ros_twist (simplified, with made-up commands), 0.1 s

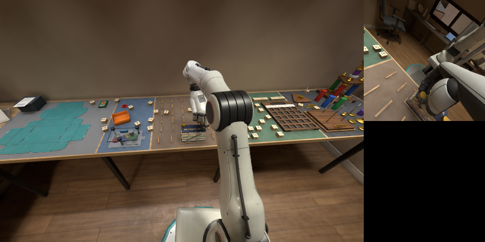R 588 55 879, 1 -1 -100, -93 -37 0, 18, tips 19 43 177, 33 82 178, 8 84 178, -15 61 79, -31 60 72. Base. Camera 24 160 1433, 72 2 -69, 3 -100 0

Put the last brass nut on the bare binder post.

twist: {linear: {x: -0.001, y: 0.017, z: 0.000}, angular: {x: -0.02, y: 0.01, z: 1.98}}
gripper: {position: 0.022}
thumb: {thumb_x: 0.000, thumb_y: 0.000, thumb_z: 0.000}
index: {index_x: 0.000, index_y: 0.000, index_z: 0.000}
middle: {middle_x: 0.000, middle_y: 0.000, middle_z: 0.000}
ring: {ring_x: 0.000, ring_y: 0.000, ring_z: 0.000}
little: {little_x: 0.000, little_y: 0.000, little_z: 0.000}
cmd_vel: {linear: {x: 0.000, y: 0.000}, angular: {z: 0.00}}
